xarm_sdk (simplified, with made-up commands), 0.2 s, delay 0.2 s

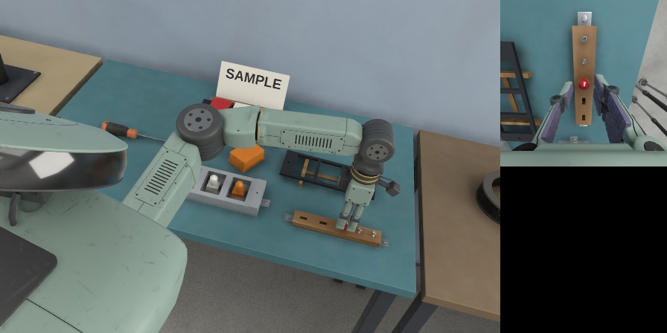R 699 -329 60, 0 0 -100, -98 -20 0, 36. Base. Camera -64 -344 894, 67 25 -70, 43 -90 10
arm.set_servo_cartesian([698.9, -329.5, 60.4, -179.8, 0.0, -78.3])
arm.set_gripper_position(252)
base.move(0.0, 0.0, 0.0)

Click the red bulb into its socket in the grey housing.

arm.set_servo_cartesian([698.5, -329.0, 40.1, -179.9, 0.0, -78.3])
base.move(-0.1, -0.2, 0.0)
